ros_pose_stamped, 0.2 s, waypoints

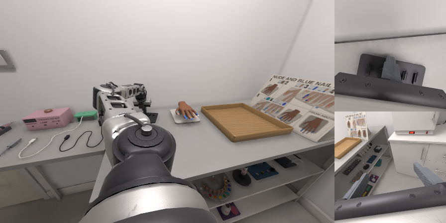R 379 -301 242, 76 49 -42, 55 -84 0, 110. L 52 845 24, 11 39 -91, 96 -28 -1, 0. Base. Head 78 27. Camera 59 90 395, 19 87 -45, 98 -21 0
right_pose: {position: {x: 0.3788, y: -0.3008, z: 0.2418}, orientation: {x: -0.808, y: -0.241, z: -0.515, w: 0.153}}
right_gripper: {position: 0.1100}
left_pose: {position: {x: 0.0516, y: 0.8452, z: 0.0239}, orientation: {x: -0.784, y: -0.585, z: -0.164, w: 0.127}}
left_gripper: {position: 0.0000}
base: {forward: 0.0000, left: 0.0000, turn_left: 0.000}
head: {pan: 1.360, tilt: 0.471}

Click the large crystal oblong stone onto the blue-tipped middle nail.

right_pose: {position: {x: 0.3791, y: -0.3008, z: 0.2416}, orientation: {x: -0.808, y: -0.241, z: -0.515, w: 0.153}}
left_pose: {position: {x: 0.0511, y: 0.8449, z: 0.0324}, orientation: {x: -0.784, y: -0.585, z: -0.165, w: 0.127}}
left_gripper: {position: 0.0200}
base: {forward: 0.0001, left: 0.0000, turn_left: 0.000}
